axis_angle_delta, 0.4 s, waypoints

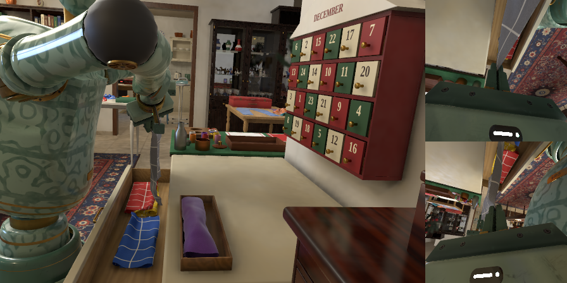R 344 -15 963, -7 76 -64, -86 -37 -34, 3. L 362 240 968, 4 17 -99, -100 2 -4, 2. Base. Camera 414 -885 1118, 12 97 -21, 99 -11 6

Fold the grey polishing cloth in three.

right position: 4.9 -0.1 -1.1; rotation: 0.53 -0.73 -0.44 0.5; gripper: 0.6
left position: 3.7 -0.1 -1.1; rotation: 0.31 -0.95 -0.03 1.3; gripper: 0.0
base: 0.0 -0.1 0.0
